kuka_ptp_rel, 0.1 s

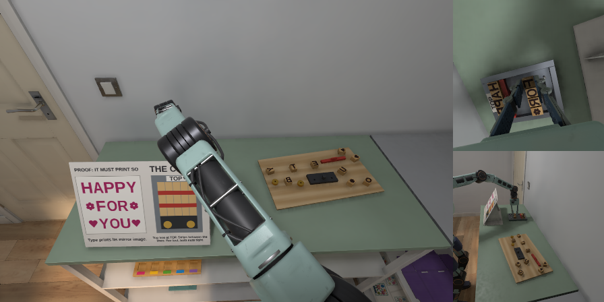R joints -36 76 -24 44 16 64 116, 647 273 852, 5 -15 -99, -100 6 -6, 29. Torso joints 428. Base. Camera 2 133 1567, 71 -2 -71, -3 -100 0

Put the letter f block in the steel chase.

PTP_REL {A1 0.14, A2 0.41, A3 0.02, A4 -0.54, A5 0.01, A6 0.12, A7 0.06}
GRIP(23.2)
